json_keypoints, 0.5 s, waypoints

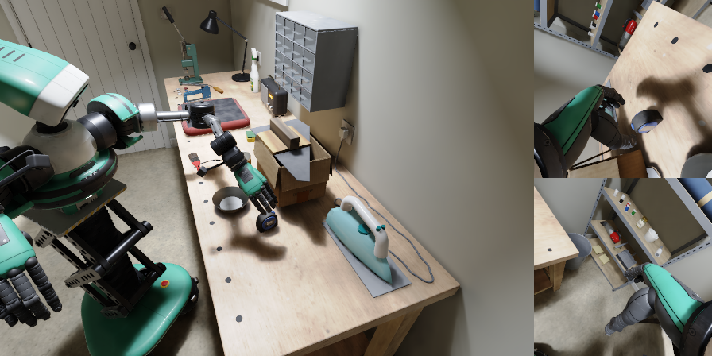R 468 -329 305, 0 0 -100, 94 -34 0, 96, tips 15 -12 123, 21 106 124, 4 106 125, -13 107 122, -28 104 102. L 620 192 118, 26 32 -91, -79 61 -1, 66, tips 15 -6 124, 21 -87 125, 4 -87 125, -13 -88 122, -28 -89 109. Camera 934 -420 749, -34 72 -61, 90 43 0
{"right": {"points": [468.7, -328.8, 425.2, 413.7, -309.6, 305.3, 522.9, -348.7, 305.0], "thumb": [15.0, -12.0, 123.1], "index": [21.1, 105.6, 124.2], "middle": [4.0, 106.3, 125.3], "ring": [-12.5, 106.7, 121.6], "little": [-28.1, 104.4, 102.2]}, "left": {"points": [588.9, 154.2, 228.0, 585.5, 218.3, 118.0, 653.6, 166.3, 118.9], "thumb": [14.7, -6.5, 124.3], "index": [21.3, -87.1, 125.2], "middle": [4.3, -87.3, 125.0], "ring": [-12.6, -88.0, 121.9], "little": [-27.9, -89.5, 109.2]}}

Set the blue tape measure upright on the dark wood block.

{"right": {"points": [468.9, -328.5, 425.2, 413.9, -309.3, 305.3, 523.1, -348.4, 305.1]}, "left": {"points": [598.8, 168.2, 158.9, 595.6, 232.4, 48.9, 663.4, 179.9, 49.7], "thumb": [14.7, -6.8, 124.2], "index": [21.3, -86.8, 125.2], "middle": [4.3, -87.0, 125.0], "ring": [-12.5, -87.4, 121.9], "little": [-27.1, -89.3, 109.4]}}
